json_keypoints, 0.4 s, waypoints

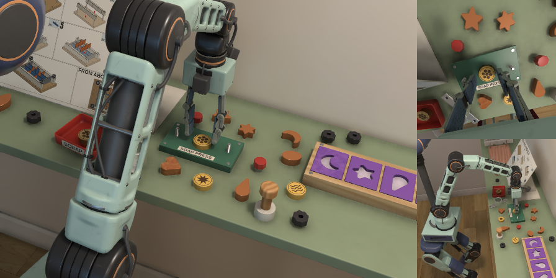R 511 87 986, 0 0 -100, 16 -99 0, 51. Camera -412 -400 1794, 70 36 -62, 51 -85 9
{"arm": {"points": [511.1, 87.6, 1106.0, 504.9, 122.6, 985.9, 516.3, 52.2, 986.0]}}

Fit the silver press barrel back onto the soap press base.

{"arm": {"points": [454.9, 130.9, 1140.6, 469.8, 173.6, 1020.6, 440.1, 88.3, 1020.6]}}
